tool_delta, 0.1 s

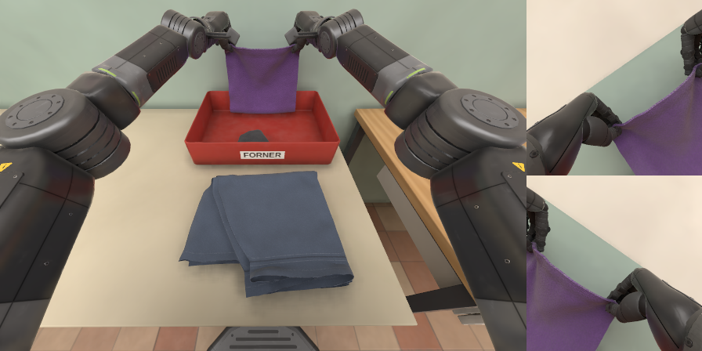R 99 153 682, -20 71 68, -15 -71 69, 0, tips 16 37 125, 21 52 126, 2 47 125, -13 47 122, -27 49 109. L -104 153 682, 19 71 68, -15 70 -69, 0, tips 15 -41 124, 21 -51 126, 4 -49 125, -13 -47 121, -28 -49 109. Base. Head 0 34. Camera 397, 0 76 66, 100 0 0

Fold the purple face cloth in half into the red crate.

R502487500501500500500t504536482i498478490m503491495r500501500l500501500 L502512500499500500501t505467482i498522490m501509495r500499500l500500500 B500500500 E500500
